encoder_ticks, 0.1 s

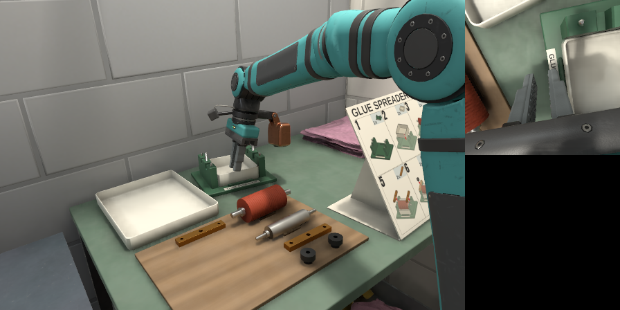R joints 16 10 96 16 73 86, 742 -135 888, 8 25 -97, 96 -28 1, 16. Base. Camera 59 404 1256, 74 -57 -36, -64 -77 -8
2231,2161,3145,2228,2884,3021,16,0,0,2048

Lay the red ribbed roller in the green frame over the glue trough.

2204,2086,3207,2146,2891,3015,56,0,0,2048
